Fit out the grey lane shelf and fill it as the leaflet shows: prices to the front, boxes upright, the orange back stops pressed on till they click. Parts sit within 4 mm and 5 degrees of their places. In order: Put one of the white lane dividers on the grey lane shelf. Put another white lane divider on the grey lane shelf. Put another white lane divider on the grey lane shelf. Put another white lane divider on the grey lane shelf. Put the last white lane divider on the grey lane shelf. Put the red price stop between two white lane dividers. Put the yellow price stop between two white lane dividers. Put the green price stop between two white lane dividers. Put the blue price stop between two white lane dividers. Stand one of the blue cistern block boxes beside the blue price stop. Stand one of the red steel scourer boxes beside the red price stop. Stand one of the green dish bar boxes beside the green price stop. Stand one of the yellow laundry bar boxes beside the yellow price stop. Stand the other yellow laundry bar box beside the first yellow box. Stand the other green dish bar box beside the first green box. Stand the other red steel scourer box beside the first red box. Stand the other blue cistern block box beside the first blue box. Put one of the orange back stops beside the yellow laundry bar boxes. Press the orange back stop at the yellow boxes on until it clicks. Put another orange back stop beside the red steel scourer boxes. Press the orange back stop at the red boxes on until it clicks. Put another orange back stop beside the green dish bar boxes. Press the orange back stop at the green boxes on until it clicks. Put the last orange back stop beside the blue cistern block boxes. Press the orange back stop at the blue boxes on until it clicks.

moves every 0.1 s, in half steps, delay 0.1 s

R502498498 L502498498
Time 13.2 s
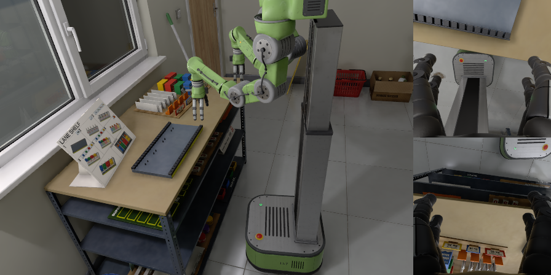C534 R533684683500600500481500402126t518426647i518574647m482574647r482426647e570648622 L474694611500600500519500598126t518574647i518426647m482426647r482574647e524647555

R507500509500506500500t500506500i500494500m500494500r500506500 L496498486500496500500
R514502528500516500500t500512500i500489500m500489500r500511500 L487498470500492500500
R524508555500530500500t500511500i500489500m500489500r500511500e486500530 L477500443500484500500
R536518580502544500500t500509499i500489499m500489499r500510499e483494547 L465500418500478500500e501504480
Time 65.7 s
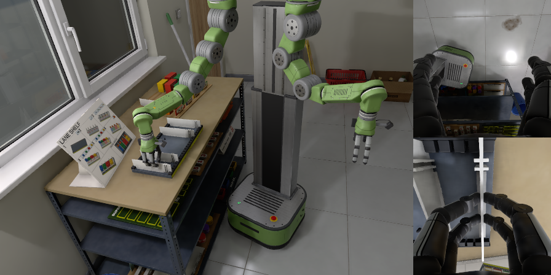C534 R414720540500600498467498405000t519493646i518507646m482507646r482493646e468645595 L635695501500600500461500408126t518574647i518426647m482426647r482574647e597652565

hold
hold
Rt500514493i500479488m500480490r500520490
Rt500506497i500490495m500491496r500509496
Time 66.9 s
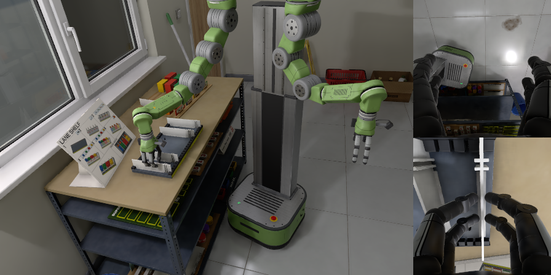C534 R414720540500600498467498405010t519487646i518513647m482512646r482487646e468645595 L634694501500600500461500408126t518574647i518426647m482426647r482574647e597652565

hold
hold
R503478504
R501458510t500499500i500501500m500501500
R496444539
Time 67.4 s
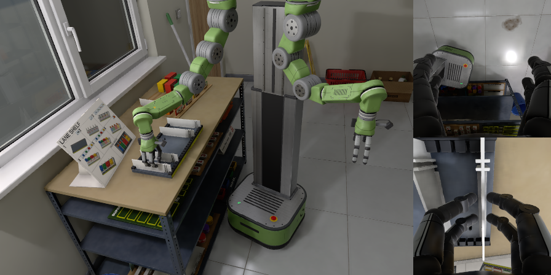C534 R414718541500600498467498405013t519486647i518514647m482514647r482485646e469646596 L634694501500600500461500408126t518574647i518426647m482426647r482574647e597652565

R491442574502502500500
R487458605
R486478623502504498500
R484494634
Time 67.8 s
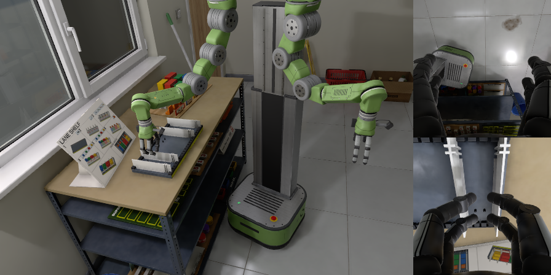C534 R412708553499600498467497406014t519485647i518515647m482515647r482485646e472651605 L635694501500600500461500408126t518574647i518426647m482426647r482574647e597652565

R482500634502504498500
R484504634
R484504634504502499500
R484502636504502499500
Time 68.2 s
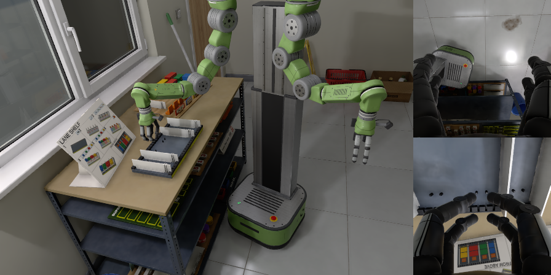C534 R409707580500600497464497407014t519485647i518515647m482515647r482485646e475657618 L634694501500600500461500408126t518574647i518426647m482426647r482574647e597652565

R484502636502504500500
R486502636502504500500
R484504636
R484502634502502500500
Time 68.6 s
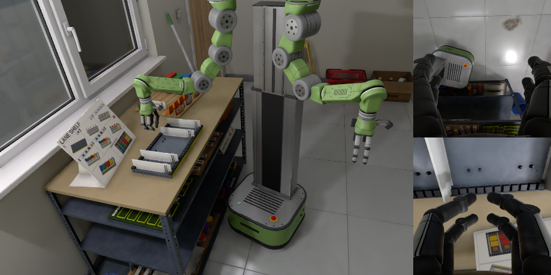C534 R405707607500600498462498407014t519485647i518515647m482515647r482485646e478660629 L634694501500600500461500408126t518574647i518426647m482426647r482574647e597652565

R484502634502504500500
R486502634504504499500
R486502634
R484502634502502500500
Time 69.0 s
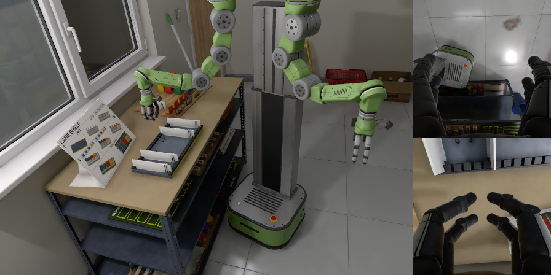C534 R401708635500600498460499408014t519485647i518515647m482515647r482485646e477659638 L634694501500600500461500408126t518574647i518426647m482426647r482574647e597652565

R484502634502504502500
R485502632502504502500
R487500631502504500500
R486500634
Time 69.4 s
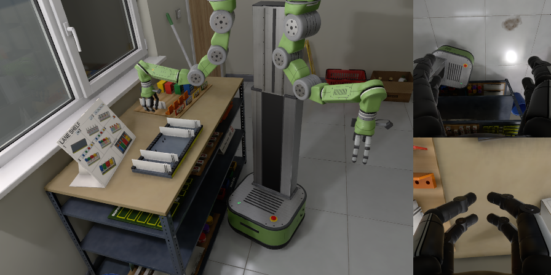C534 R398709662500600499459499409014t519485647i518515647m482515647r482485646e472657647 L634694501500600500461500408126t518574647i518426647m482426647r482574647e597652565

R485502632502502502500
R485500632502504502500
R485500630
R486508619502504502500
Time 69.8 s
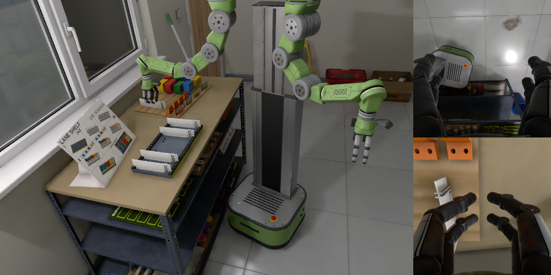C534 R394709689501600499457499410014t519485647i518515647m482515647r482485646e464650659 L634694501500600500461500408126t518574647i518426647m482426647r482574647e597652565

R489520601
R493530564
R497530531
R501520508
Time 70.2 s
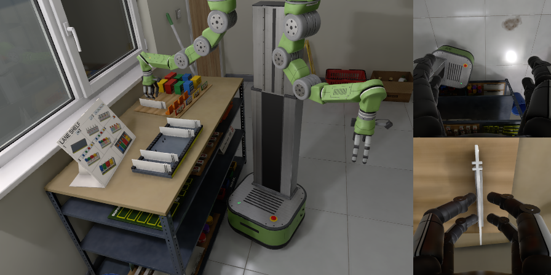C534 R391713710501600499455499411014t519485647i518515647m482515647r482485646e457640671 L634694501500600500461500408126t518574647i518426647m482426647r482574647e597652565

hold
hold
hold
R502500500502500500500
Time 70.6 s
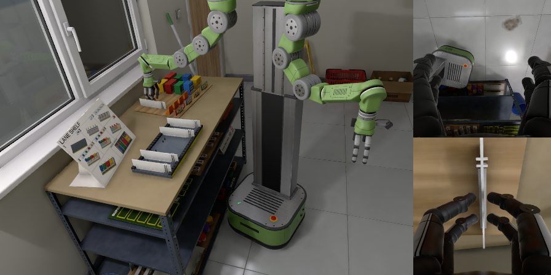C534 R391716711500600500455500411014t519485647i518515647m482515647r482485646e456640672 L634694501500600500461500408126t518574647i518426647m482426647r482574647e597652565

hold
R500506500
R500518498
R502528498
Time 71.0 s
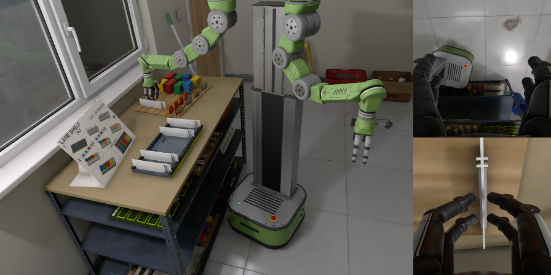C534 R391717711500600500455501411014t519485647i518515647m482515647r482485646e456640672 L634694501500600500461500408126t518574647i518426647m482426647r482574647e597652565

R502528498
R502522500t500505500i500495500m500495500r500504500
R500510500
R502502500t500505500i500495500m500495500r500504500
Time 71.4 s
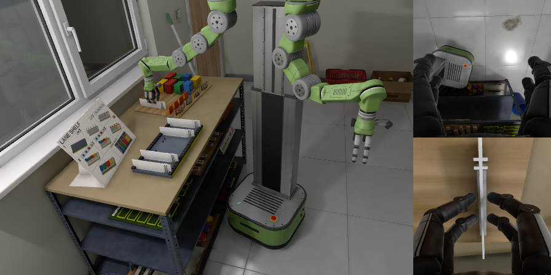C534 R391723711501600500455501411013t519486647i518515647m482514647r482486646e454638673 L634694501500600500461500408126t518574647i518426647m482426647r482574647e597652565

Rt500505500i500495500m500495500r500504500
Rt500505500i500495500m500495500r500504500
Rt500505500i500495500m500494500r500504500
Rt500500499i500499499m500499499r500502500
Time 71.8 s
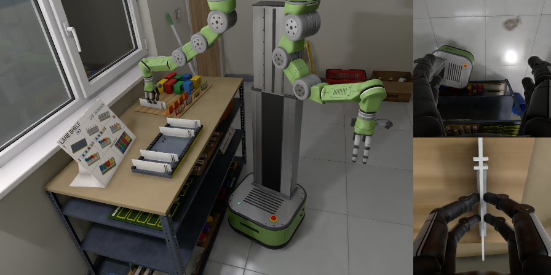C534 R391723711500600500455501411002t519491647i518509647m482509647r482491646e454638673 L634694501500600500461500408126t518574647i518426647m482426647r482574647e597652565

Rt500507496i500490495m500490495r500508496
Rt500513493i500482490m500482490r500516491
R502500498t500517491i500476487m500476487r500522488
Rt500516492
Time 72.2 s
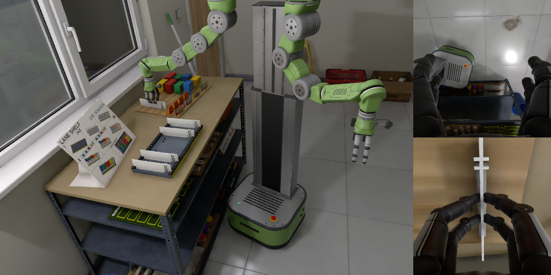C534 R391723711500600500455501411000t519493646i518508646m482507646r482492646e454638673 L634694501500600500461500408126t518574647i518426647m482426647r482574647e597652565

hold
Rm500478488
hold
R502494500
R502478500
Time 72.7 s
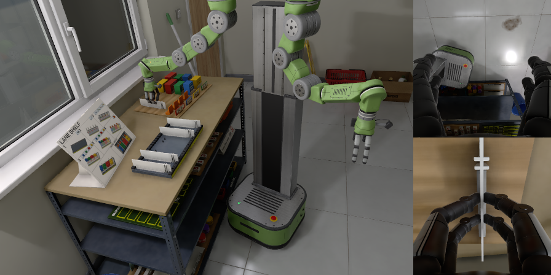C534 R391723711500600500455501411000t519493646i518507646m482507646r482492646e454638673 L634694501500600500461500408126t518574647i518426647m482426647r482574647e597652565

R504456497
R506428487
R512412470
R520422434500498500500
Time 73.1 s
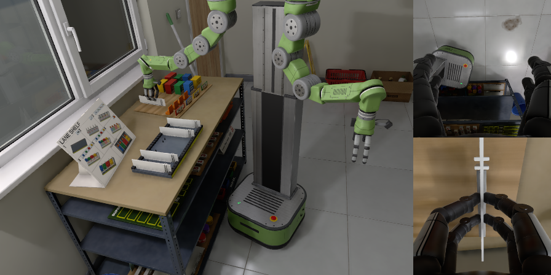C534 R391715710500600501455501411000t519493646i518507646m482507646r482492646e457642671 L634694501500600500461500408126t518574647i518426647m482426647r482574647e597652565

R532448400
R536474379498496498500
R538488373498496498500
R538498373498496498500
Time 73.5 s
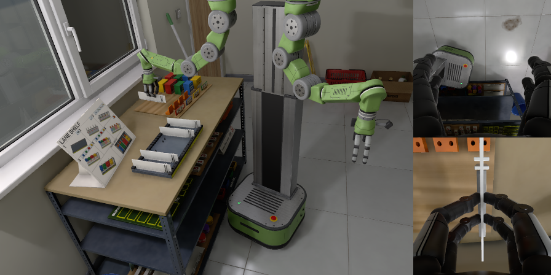C534 R397703692499600501457501410000t519493646i518507646m482507646r482492646e466651659 L634694501500600500461500408126t518574647i518426647m482426647r482574647e597652565

R538500373498496498500
R538500373498496498500
R538500373498496498500
R540500373498496498500
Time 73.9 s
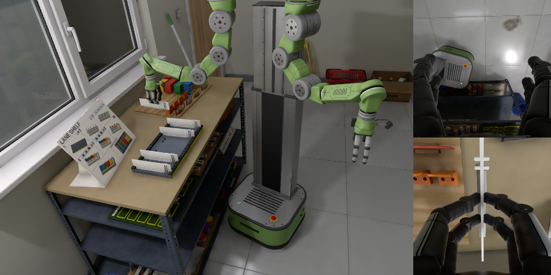C534 R404703666499600501459500409000t519493646i518507646m482507646r482492646e477658647 L634694501500600500461500408126t518574647i518426647m482426647r482574647e597652565

R540500373498496498500
R538502373498496498500
R538500373498496498500
R538500375498496498500
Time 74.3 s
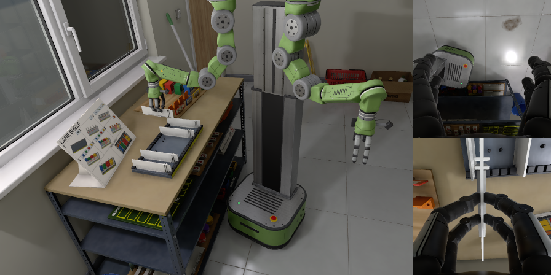C534 R412703640499600501462500408000t519493646i518507646m482507646r482492646e487661639 L634694501500600500461500408126t518574647i518426647m482426647r482574647e597652565

R538500375498496500500
R538500375496496501500
R538500375496496499500
R538506375498496498500
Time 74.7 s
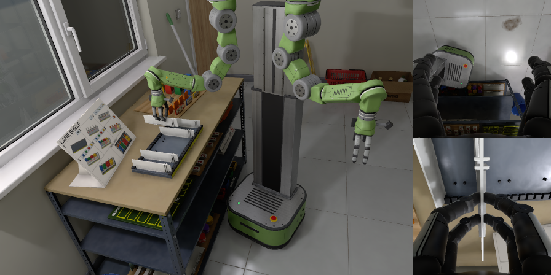C534 R420703614499600500464500407000t519493646i518507646m482507646r482492646e492663633 L634694501500600500461500408126t518574647i518426647m482426647r482574647e597652565

R536514377
R533532394498496500500
R526546415
R517550451
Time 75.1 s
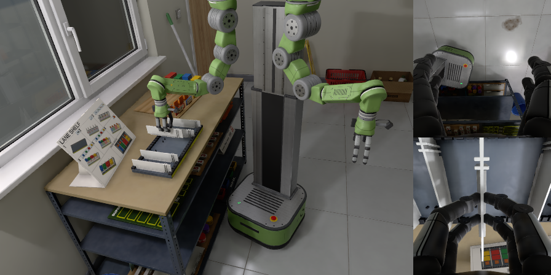C534 R427706589499600500466500406000t519493646i518507646m482507646r482492646e492664626 L634694501500600500461500408126t518574647i518426647m482426647r482574647e597652565

R507542481
R504524497
R502508502
hold
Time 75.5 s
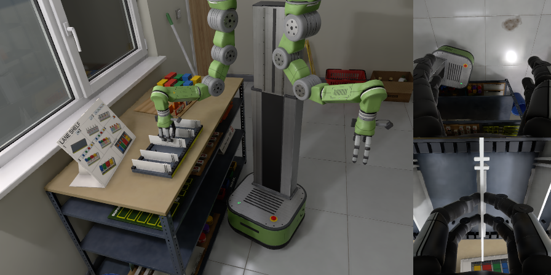C534 R429715582500600500467500406000t519493646i518507646m482507646r482492646e492666625 L634694501500600500461500408126t518574647i518426647m482426647r482574647e597652565

R500500502498500500500
hold
hold
hold
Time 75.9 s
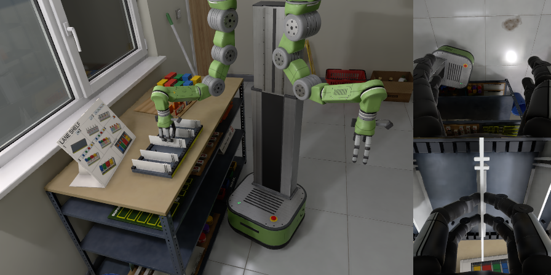C534 R429715582499600499467499406000t519493646i518507646m482507646r482492646e493666625 L634694501500600500461500408126t518574647i518426647m482426647r482574647e597652565

hold
hold
R501498504
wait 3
R500502502
R498506502
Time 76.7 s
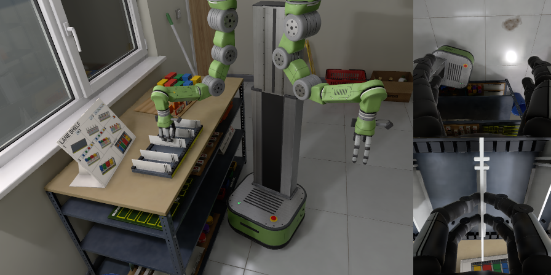C534 R429715583499600499467499406000t519493646i518507646m482507646r482492646e493666626 L634694501500600500461500408126t518574647i518426647m482426647r482574647e597652565

R498510502
R498510502
R500508502
R500508502
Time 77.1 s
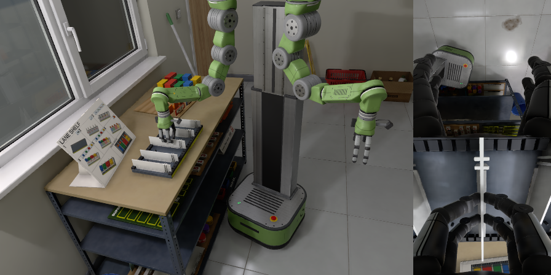C534 R429717583499600499467499406000t519493646i518507646m482507646r482492646e493666626 L634694501500600500461500408126t518574647i518426647m482426647r482574647e597652565

R500510502
R500510502
R500510502
R498512502
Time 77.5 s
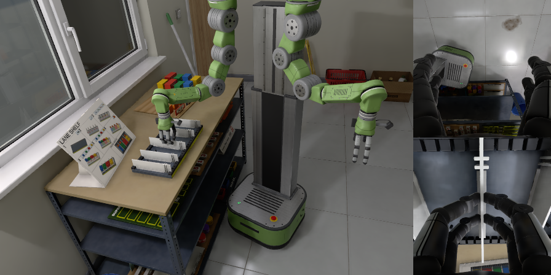C534 R429719583499600499467499406000t519493646i518507646m482507646r482493645e493666626 L635694501500600500461500408126t518574647i518426647m482426647r482574647e597652565

R499514504
R499500504
hold
hold
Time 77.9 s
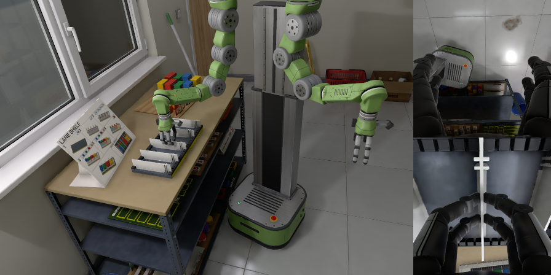C534 R429720583499600499467499406000t519493646i518507646m482507646r482493646e493666626 L635695501500600500461500408126t518574647i518426647m482426647r482574647e597652565

hold
hold
hold
R500496502t500509496i500487494m500488494r500512494
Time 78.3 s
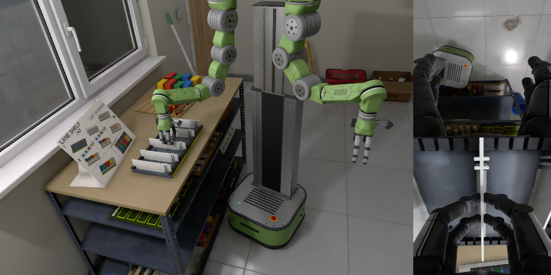C534 R429720583499600499467499406000t519493646i518507646m482507646r482493646e493666626 L634694501500600500461500408126t518574647i518426647m482426647r482574647e597652565

R500496502t500501500i500499500m500499500r500501500
Rt500499500i500501500m500501500r500499500
Rt500498500i500501500m500501500r500499500
Rt500498499i500501499m500501499r500498499
Rt500498499i500502499m500502499r500498499
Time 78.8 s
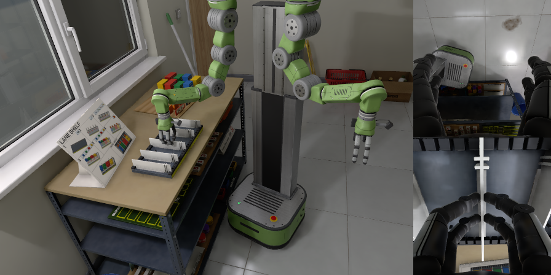C534 R429719583499600499467499406003t519491647i518509647m482509647r482491646e493666626 L634694501500600500461500408126t518574647i518426647m482426647r482574647e597652565

Rt500496500i500505500m500505500r500495500
hold
Rt500497501r500497501
hold
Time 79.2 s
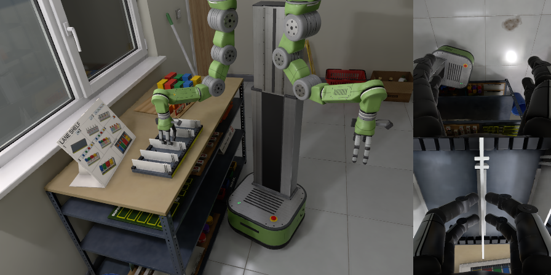C534 R429719583499600499467499406010t519487646i518513646m482513646r482487646e493666626 L634694501500600500461500408126t518574647i518426647m482426647r482574647e597652565

Rm500501500
R501490504500496500500
R497472507500490500500
R488458514500478502500t500499500i500501500m500501500r500499500
R476458526501456504500
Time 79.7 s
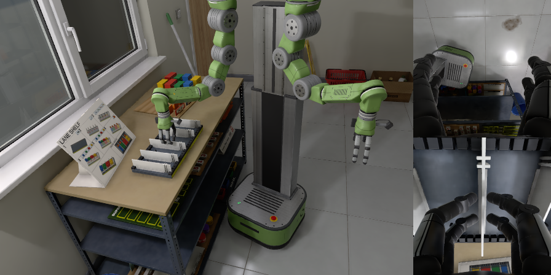C534 R429717583499600499470499405012t519486647i518514647m482514647r482485646e493666626 L634694501500600500461500408126t518574647i518426647m482426647r482574647e597652565

R467470537503438504500t500499500
R462484542505428505500
R460492544505424507500
R460496544507422507500
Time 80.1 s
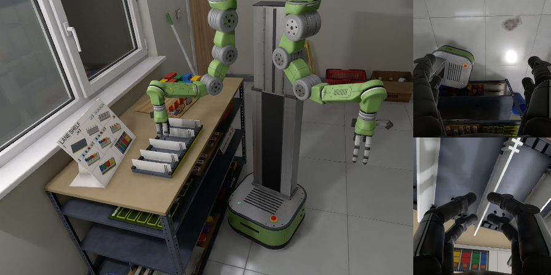C534 R422710590497600499509500400014t519485647i518515647m482515647r482485646e490664626 L634694501500600500461500408126t518574647i518426647m482426647r482574647e597652565

R460496544507422505500
R460496544509422505500
R460496544509422507500
R460496542509422507500
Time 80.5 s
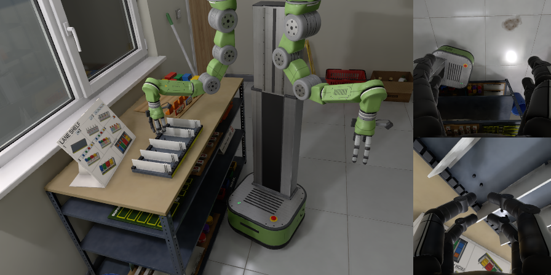C534 R413710599493600501561505421014t519485647i518515647m482515647r482485646e487663628 L634694501500600500461500408126t518574647i518426647m482426647r482574647e597652565

R462498542509426507500
R464498540509432505500
R471496533509442505500
R480496525507458503500
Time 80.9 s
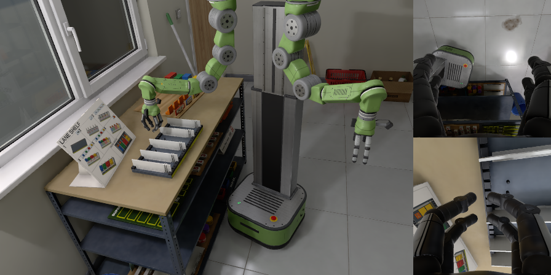C534 R405710607489599502592511463014t519485647i518515647m482515647r482485646e484661629 L634694501500600500461500408126t518574647i518426647m482426647r482574647e597652565

R490498516504474501500
R495498507502488502500
hold
hold
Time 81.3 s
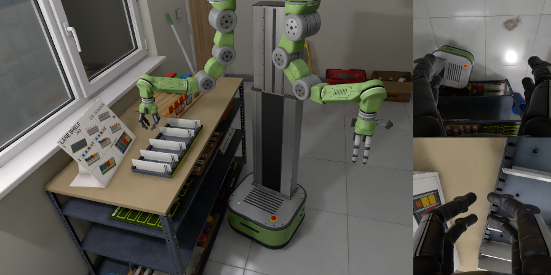C534 R402709610487599502598513485014t519485647i518515647m482515647r482485646e483661630 L634694501500600500461500408126t518574647i518426647m482426647r482574647e597652565

hold
hold
hold
B493500493
B480500479
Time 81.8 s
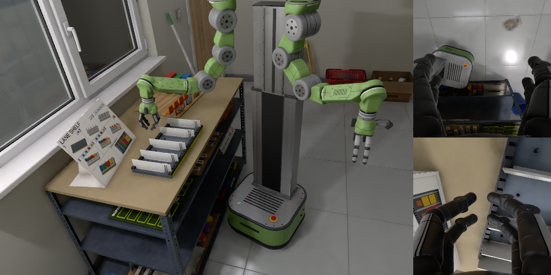C534 R402709610487599503598514484014t519485647i518515647m482515647r482485646e483661630 L634694501500600500461500408126t518574647i518426647m482426647r482574647e597652565

B464501462
B451502450
B443503442
B440503439
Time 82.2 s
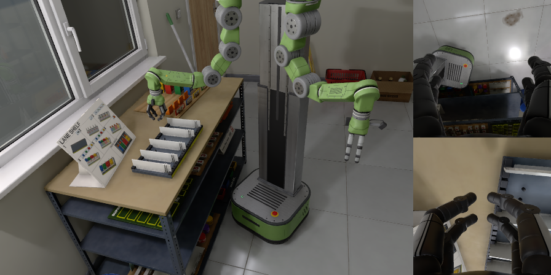C534 R411709641487599505595514473014t519485647i518515647m482515647r482485646e493661647 L630694505500600500450500413126t518574647i518426647m482426647r482574647e600652572

B444502442
B452502449
B464502461
B479501477
